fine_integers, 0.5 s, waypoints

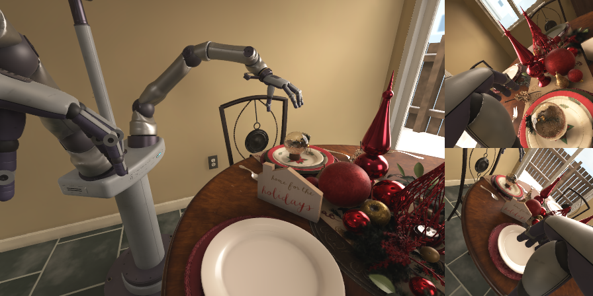R 397 -586 308, 0 -1 -100, 71 71 -1, 106, tips 16 -12 136, 28 115 137, 5 116 138, -18 116 134. L 724 143 233, 21 -13 -97, -81 54 -24, 106, tips 17 18 132, 29 -121 134, 5 -122 135, -18 -122 130. Camera 661 -787 439, -20 90 -39, 98 20 -6
39662,-58633,30770,12013,29023,-95,10560,1644,-1221,13571,2838,11474,13732,550,11578,13785,-1762,11582,13386,72390,14329,23285,-14155,26449,-3201,10560,1681,1839,13244,2905,-12068,13378,550,-12172,13470,-1824,-12184,13029

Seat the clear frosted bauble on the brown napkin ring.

done
